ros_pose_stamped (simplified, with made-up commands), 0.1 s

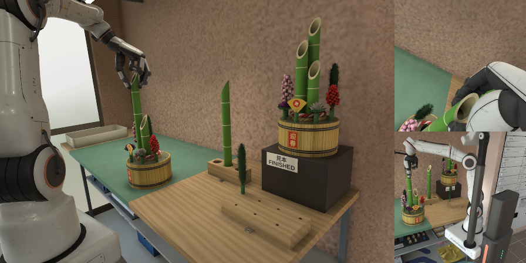R 566 266 438, -1 0 -100, 91 -42 0, 25, tips 22 45 176, 34 91 178, 8 90 177, -14 61 79, -31 60 72. Base. Camera -79 -586 461, 76 61 -23, 61 -79 -7
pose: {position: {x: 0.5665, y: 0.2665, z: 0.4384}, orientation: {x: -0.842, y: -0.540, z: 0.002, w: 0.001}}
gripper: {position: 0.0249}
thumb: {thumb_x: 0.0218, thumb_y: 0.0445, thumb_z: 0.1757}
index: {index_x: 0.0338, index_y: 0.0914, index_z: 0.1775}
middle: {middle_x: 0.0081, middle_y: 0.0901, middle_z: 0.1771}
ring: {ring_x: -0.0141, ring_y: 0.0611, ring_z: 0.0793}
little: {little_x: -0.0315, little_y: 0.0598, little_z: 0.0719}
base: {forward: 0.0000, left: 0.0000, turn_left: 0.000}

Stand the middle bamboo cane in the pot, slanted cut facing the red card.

pose: {position: {x: 0.5643, y: 0.2626, z: 0.4372}, orientation: {x: -0.842, y: -0.540, z: -0.006, w: 0.001}}
gripper: {position: 0.0100}
thumb: {thumb_x: 0.0258, thumb_y: 0.0843, thumb_z: 0.1588}
index: {index_x: 0.0302, index_y: 0.0695, index_z: 0.1695}
middle: {middle_x: 0.0079, middle_y: 0.0712, middle_z: 0.1682}
ring: {ring_x: -0.0143, ring_y: 0.0614, ring_z: 0.0790}
little: {little_x: -0.0310, little_y: 0.0598, little_z: 0.0719}
